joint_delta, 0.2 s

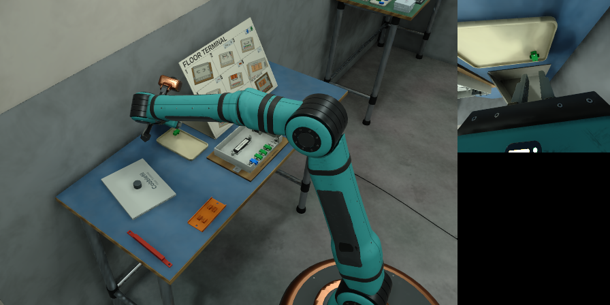R joints -3 18 92 -44 71 101, 846 -102 67, 10 -66 -75, 99 15 0, 22. Camera 47 754 1010, 40 -61 -69, -83 -55 0

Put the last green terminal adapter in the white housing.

R499518494494507527500
